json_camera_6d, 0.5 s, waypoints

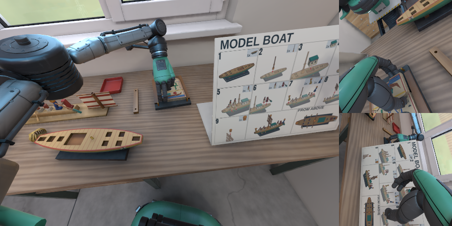R 391 -40 155, 22 34 91, -86 -37 35, 49, tips 15 15 124, 24 78 125, 6 79 125, -10 41 66, -22 39 59. L -34 -84 485, 5 62 78, -20 -76 62, 53, tips 15 -11 125, 24 -79 126, 6 -79 125, -10 -43 56, -22 -42 51. Base. Camera 365, -6 -63 -77
{"right": {"position": [0.391, -0.040, 0.155], "rotation": [-0.458, 0.863, -0.215, -0.861, -0.370, 0.349], "gripper": 0.049, "thumb": [0.015, 0.015, 0.124], "index": [0.024, 0.078, 0.125], "middle": [0.006, 0.079, 0.125], "ring": [-0.010, 0.041, 0.066], "little": [-0.022, 0.039, 0.059]}, "left": {"position": [-0.034, -0.084, 0.485], "rotation": [-0.979, 0.185, -0.082, -0.196, -0.763, 0.616], "gripper": 0.053, "thumb": [0.015, -0.011, 0.125], "index": [0.024, -0.079, 0.126], "middle": [0.006, -0.079, 0.125], "ring": [-0.010, -0.043, 0.056], "little": [-0.022, -0.042, 0.051]}, "base": [0.000, 0.000, 0.000]}

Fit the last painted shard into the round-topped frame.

{"right": {"position": [0.391, -0.040, 0.155], "rotation": [-0.458, 0.863, -0.215, -0.861, -0.370, 0.349], "gripper": 0.049, "thumb": [0.015, 0.015, 0.124], "index": [0.024, 0.078, 0.125], "middle": [0.006, 0.079, 0.125], "ring": [-0.010, 0.041, 0.066], "little": [-0.021, 0.040, 0.059]}, "left": {"position": [-0.033, -0.079, 0.487], "rotation": [-0.979, 0.186, -0.082, -0.202, -0.862, 0.465], "gripper": 0.038, "thumb": [0.016, -0.023, 0.124], "index": [0.023, -0.073, 0.126], "middle": [0.006, -0.073, 0.124], "ring": [-0.010, -0.043, 0.056], "little": [-0.022, -0.042, 0.051]}, "base": [0.000, 0.000, 0.000]}
